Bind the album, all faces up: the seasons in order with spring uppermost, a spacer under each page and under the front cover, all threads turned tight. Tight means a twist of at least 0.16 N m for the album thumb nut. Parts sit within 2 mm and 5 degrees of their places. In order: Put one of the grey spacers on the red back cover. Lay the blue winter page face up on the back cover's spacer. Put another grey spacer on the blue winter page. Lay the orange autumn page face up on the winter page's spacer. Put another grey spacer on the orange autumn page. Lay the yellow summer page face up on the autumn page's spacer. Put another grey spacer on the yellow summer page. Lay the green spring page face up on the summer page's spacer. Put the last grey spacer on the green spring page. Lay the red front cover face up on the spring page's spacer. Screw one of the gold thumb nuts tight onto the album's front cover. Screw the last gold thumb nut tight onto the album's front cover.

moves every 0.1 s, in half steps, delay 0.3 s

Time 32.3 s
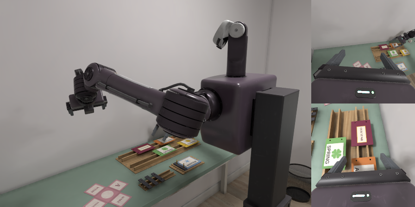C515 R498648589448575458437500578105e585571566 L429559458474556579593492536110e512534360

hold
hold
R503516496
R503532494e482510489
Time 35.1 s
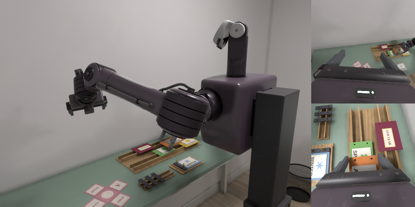C515 R509648560453580463438499578089e613573573 L430559458474556579593492536110e512534360

R542500404505500495500e518520493
R542502406505498495500e509518494
R540500412503498494500e499512496
R535500417503500494500
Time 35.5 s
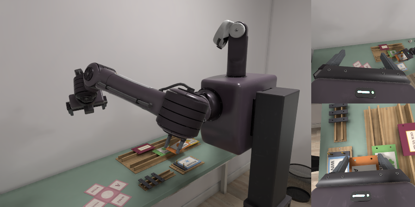C515 R518648539457583465437500578089e620576573 L430559458474556579593492536110e512534360

R528506438503500494500
R519512461
R509510481
R505506495500500500500
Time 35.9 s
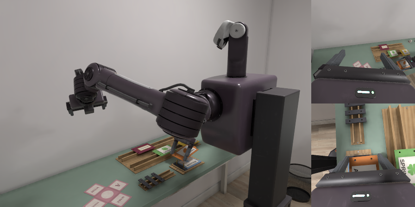C515 R525648520460586468437500578089e621579572 L430559458474556579593492536110e512534360

hold
hold
hold
hold
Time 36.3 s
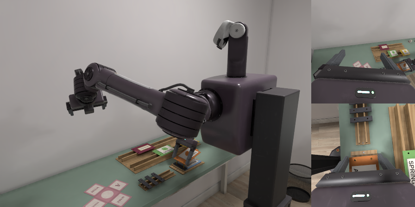C515 R527650517461587468437500578089e620581571 L430559458474556579593492536110e512534360

hold
R502498502
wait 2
R502500500
hold
R502500498
R500504498500502500500
R500508498
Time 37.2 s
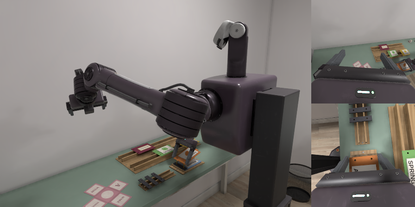C515 R527650517461587468437500578089e620581571 L430559458474556579593492536110e512534360

R500508498502502502500
R502508498
R502508498500500500500
R500508500
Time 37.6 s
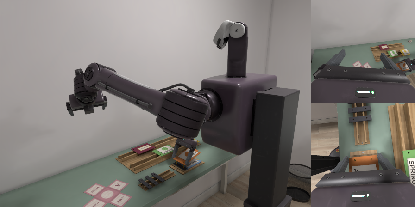C515 R526652517461587469438500578089e620582571 L430559458474556579593492536110e512534360

R504506503
R508506503
R508504501495500505500
R504504501492500511500
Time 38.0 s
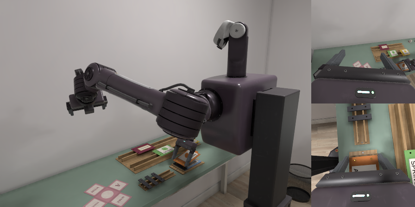C515 R526654517461587469438500578089e620583570 L430559458474556579593492536110e512534360

R504504501489500514500
R502506500487500516500
R500506500487500516500
R500506500490500512500
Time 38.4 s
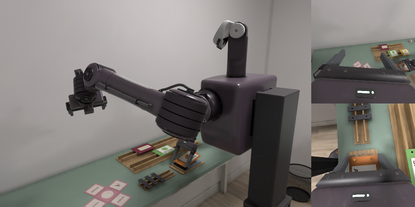C515 R527655517456583466438500579089e626584569 L430559458474556579593492536110e512534360

R502508498495500507500
R502508498
hold
hold
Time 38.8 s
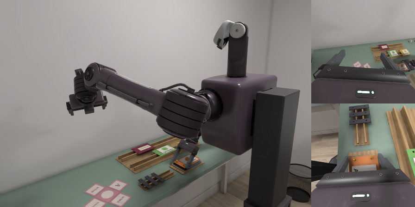C515 R526656517448575459438500579089e631585568 L430559458474556579593492536110e512534360

hold
R504502499498500500510
hold
hold
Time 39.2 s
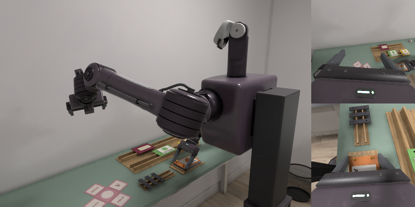C515 R526657517447574459438499579089e632585568 L430559458474556579593492536110e512534360

hold
R504502499500500498500
hold
R500486500500500500505
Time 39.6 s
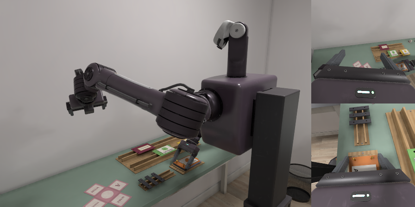C515 R526657517447574458438500578093e632585567 L430559458474556579593492536110e512534360

R502468500
R497458495
R485460483
R467472470
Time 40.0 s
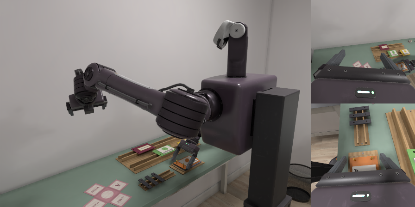C515 R526654517447574459438500579104e632584568 L429559458474556579593492536110e512534360

R447490456502500498500
R437502446
R432504441502498498500
R432504441
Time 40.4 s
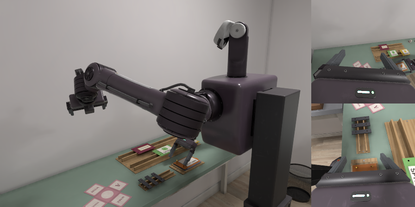C515 R521649512447575459438500579104e628584569 L430559458474556579593492536110e512534360

R433502443502500498500
R444502449
R457502460500500498500
R474500475
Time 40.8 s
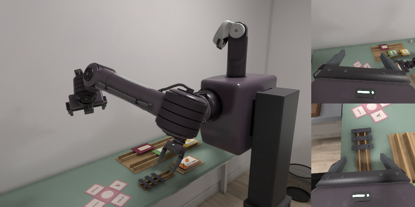C515 R503650498449576460437500578104e602591564 L429559458474556579593492536110e512534360

R490498490
R498500498
hold
hold
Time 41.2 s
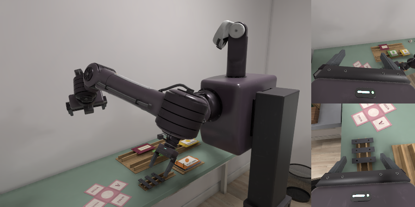C515 R496650492450577460437500578104e594592561 L429559458474556579593492536110e512534360

hold
R502516498
R502532498
R502534498
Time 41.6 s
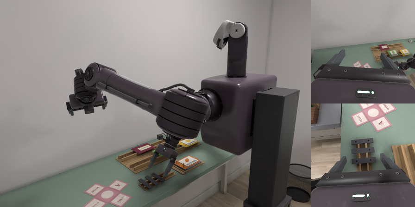C515 R495651492450577460437500578104e593592561 L430559458474556579593492536110e512534360

R502526498
R502514498
hold
hold
